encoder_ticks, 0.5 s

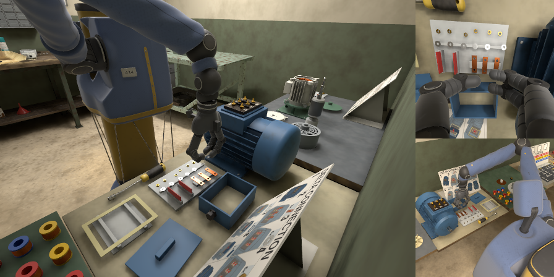R joints 125 18 -127 110 -56 23 81, 708 -37 114, -1 -1 -100, -12 99 0, 14, tips 0 -19 158, 15 17 160, -15 17 160. Torso joints 507. Camera 1155 -418 534, -65 57 -51, 65 76 2
3466,2252,605,3298,1405,2311,2971,14,0,-19,158,15,17,160,-15,17,160,507

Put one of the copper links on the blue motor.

3416,2249,595,3297,1419,2257,2971,14,0,-19,159,15,18,160,-15,18,160,507
